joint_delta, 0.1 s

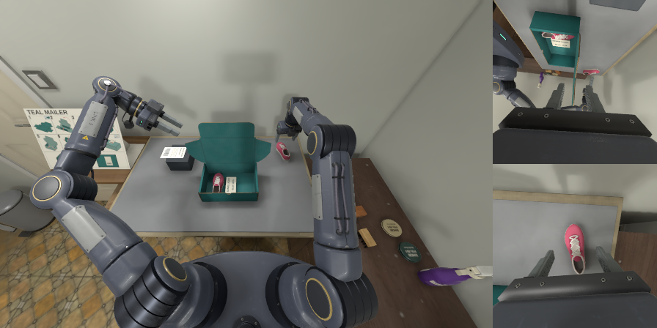R joints -10 61 -21 45 1 64 -9, 702 -203 1005, 21 3 -98, 14 -99 0, 82. L joints 46 59 91 54 145 -101 -68, 551 263 1190, -1 -77 -64, 100 1 -3, 40. Torso joints 578. Base. Head 0 50. Camera 51 1 1587, 64 0 -77, 0 -100 0

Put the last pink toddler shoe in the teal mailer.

R514514512519498467467500 L500500500499500500500500 B500500500
